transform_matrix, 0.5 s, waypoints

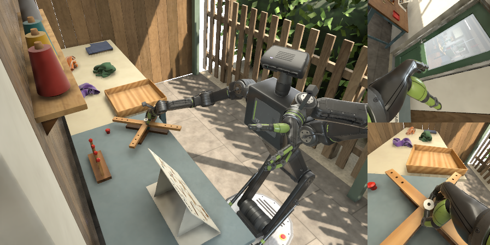R 460 -669 74, 46 -15 -88, -35 -93 -2, 15, tips 17 22 106, 18 61 107, 7 44 67, -10 41 60, -22 41 55. L 486 334 648, 97 -26 -2, -24 -91 33, 96, tips 15 12 123, 21 -106 124, 4 -106 125, -13 -107 122, -28 -104 102. Base. Camera 936 715 1151, -38 -70 -60, -87 50 -2
right matrix: 0.816 -0.354 0.456 0.460 -0.320 -0.935 -0.154 -0.669 0.481 -0.021 -0.876 0.074; gripper: 0.015; thumb: 0.017 0.022 0.106; index: 0.018 0.061 0.107; middle: 0.007 0.044 0.067; ring: -0.010 0.041 0.060; little: -0.022 0.041 0.055
left matrix: 0.105 -0.240 0.965 0.486 0.309 -0.915 -0.261 0.334 0.945 0.325 -0.022 0.648; gripper: 0.096; thumb: 0.015 0.012 0.123; index: 0.021 -0.106 0.124; middle: 0.004 -0.106 0.125; ring: -0.013 -0.107 0.122; little: -0.028 -0.104 0.102
base: 0.000 0.000 0.000

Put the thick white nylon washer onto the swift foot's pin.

right matrix: 0.817 -0.355 0.454 0.460 -0.322 -0.935 -0.151 -0.669 0.478 -0.022 -0.878 0.069; gripper: 0.008; thumb: 0.017 0.028 0.107; index: 0.018 0.055 0.108; middle: 0.007 0.043 0.074; ring: -0.010 0.040 0.066; little: -0.022 0.039 0.060
left matrix: 0.104 -0.240 0.965 0.487 0.309 -0.915 -0.261 0.333 0.945 0.325 -0.021 0.648
